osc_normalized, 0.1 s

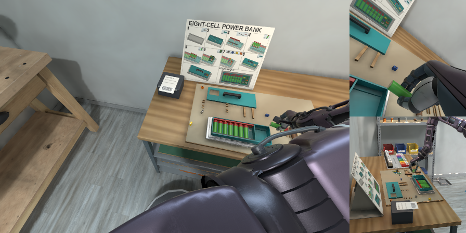R 178 -553 89, 2 -3 -100, 52 -85 4, 13, tips 12 25 104, 20 51 106, 6 52 105, -8 35 47, -19 35 43. Base. Camera 112 -36 613, 49 -25 -84, -46 -89 0

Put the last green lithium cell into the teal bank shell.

[0.015, 0.036, 0.002, 0.014, 0.007, 0.197, 1.00, 0.000, 0.000, 0.000, 0.000, 0.000, 0.000, 0.000, 0.000, 0.000, 0.000, 0.000, 0.000, 0.000, 0.000, 0.000, 0.000, 0.000, 0.000]
